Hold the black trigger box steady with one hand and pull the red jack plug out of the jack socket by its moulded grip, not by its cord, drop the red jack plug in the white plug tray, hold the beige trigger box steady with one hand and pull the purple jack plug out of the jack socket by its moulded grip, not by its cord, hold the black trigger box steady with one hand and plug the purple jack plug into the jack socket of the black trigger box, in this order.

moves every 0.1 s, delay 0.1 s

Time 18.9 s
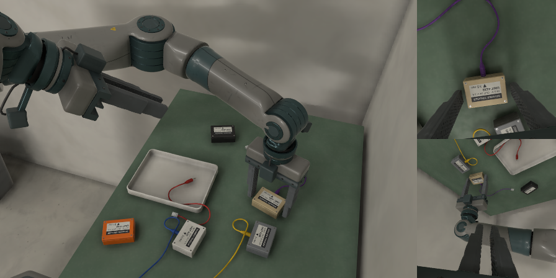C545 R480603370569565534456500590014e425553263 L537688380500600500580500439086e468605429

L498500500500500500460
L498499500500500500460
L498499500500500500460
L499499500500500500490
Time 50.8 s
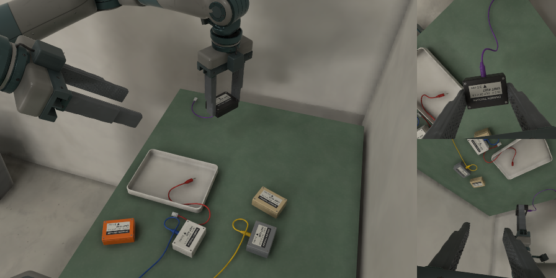C545 R469598365568564534456500590060e422547257 L511656431499600500580501561070e436592472

L514574506500515499500
L509559503500510499500e509516491
L504543501
L501529500
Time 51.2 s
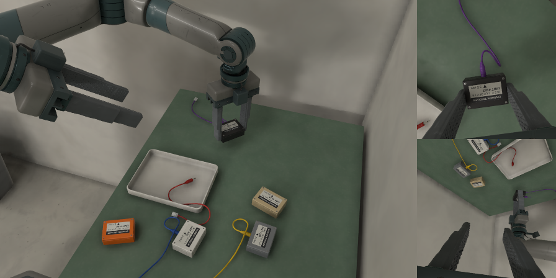C545 R469598365568564534456500590060e422547257 L516681434499600500589501546070e440599470

L500518499500501499500
hold
hold
hold
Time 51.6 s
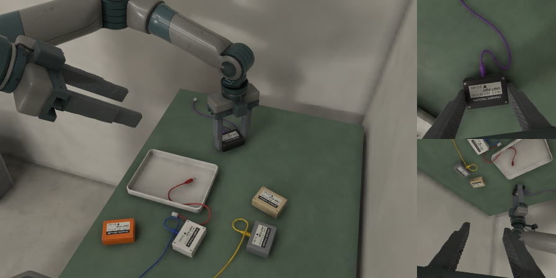C545 R469598364569564534456500590060e422547257 L517689434500600500590500544070e441601469

L498499499500500500522
hold
hold
hold
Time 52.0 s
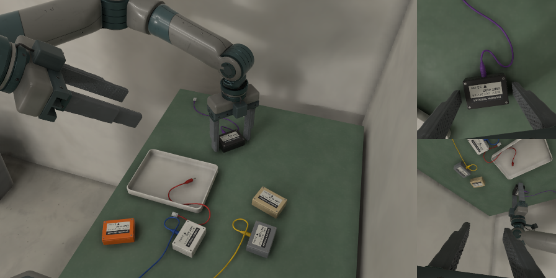C545 R469598364568564534456500590060e422547257 L517689434500600500590500544092e441601469

L499496500
L499490500
L499476500
L498457499
L499440499
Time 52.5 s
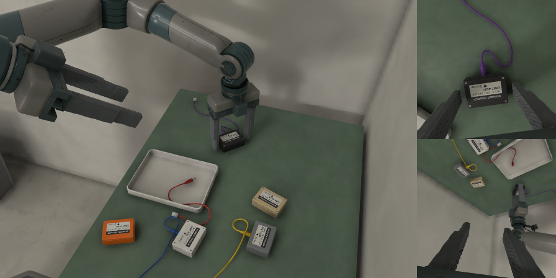C545 R469598365568564534456500590060e422547257 L517687434500600500590500544092e441601469

L498429499e497480502
L498431499e499478500
L498442500500500500500e499482500
L498460500
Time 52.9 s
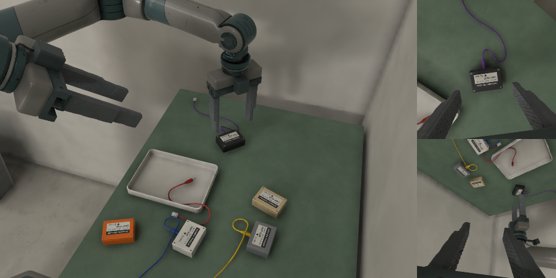C545 R469598365568564534456500590060e422547257 L517668434501600500590500544092e439595470

hold
hold
hold
L499497499
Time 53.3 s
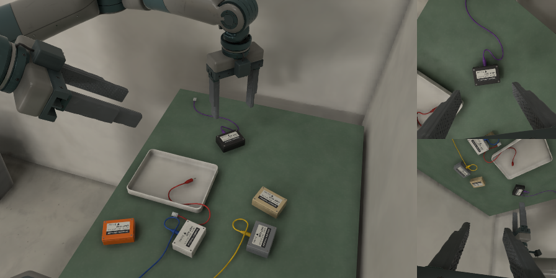C545 R469598365568564534456500590060e422547257 L516658434500600499590500544092e439592470

hold
hold
hold
hold
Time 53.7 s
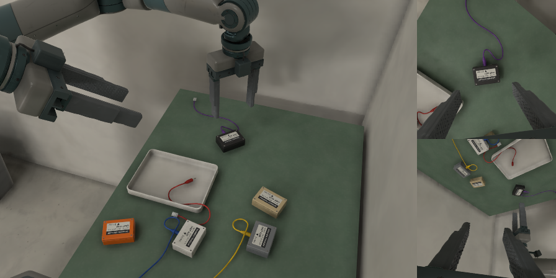C545 R469598365568564534456500590060e422547257 L516658434500600500590500544092e439592470

hold
hold
hold
hold
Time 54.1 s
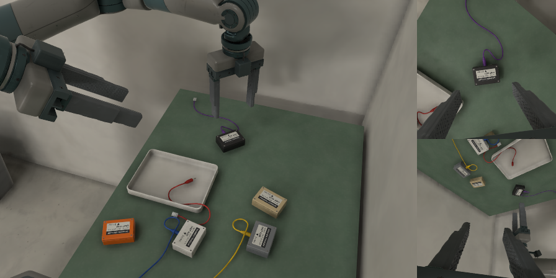C545 R469598365568564534456500590060e422547257 L517658434500600500590500544092e439592470

hold
hold
hold
hold
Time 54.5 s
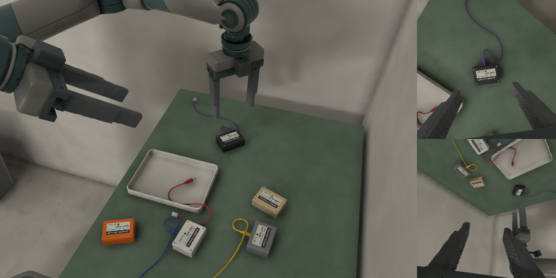C545 R469598365568564534456500590060e422547257 L517658434500600500590500544092e439592470

done
